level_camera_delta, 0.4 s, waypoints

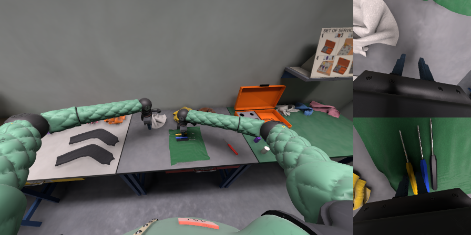R 49 763 589, 0 100 -1, 8 -1 -100, 20. L -204 683 600, 0 100 -1, 8 -1 -100, 35. Base. Head -5 44. Camera 1581, 0 70 71, 100 0 0

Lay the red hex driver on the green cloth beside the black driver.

R503476500500500500500 L499499500501500500500 B500500500 E498500
